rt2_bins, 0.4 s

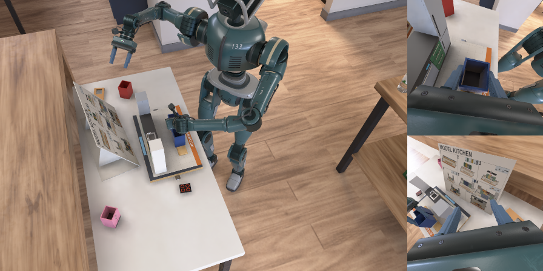R 355 -447 305, 76 12 -64, 16 -99 1, 68. L 373 -119 113, -49 -58 -65, -77 64 0, 53. Base. Camera 1227 547 1411, -52 -30 -80, -52 85 2

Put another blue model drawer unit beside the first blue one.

0 128 128 128 128 128 128 98 130 131 125 128 128 128 154 128 128 128
